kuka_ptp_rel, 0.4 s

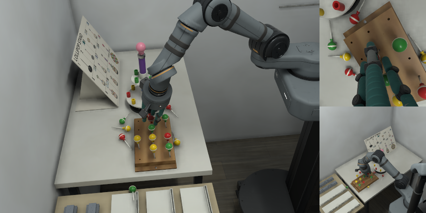R joints 1 -26 46 98 -48 45 115, 633 72 86, 19 -31 -93, -95 -31 -9, 36. Torso joints 781. Base. Camera 522 1007 906, 6 -77 -63, -100 -4 -4

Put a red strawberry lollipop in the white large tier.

PTP_REL {A1 -0.04, A2 0.12, A3 0.29, A4 -0.30, A5 0.03, A6 0.06, A7 -0.11}
GRIP(16.3)
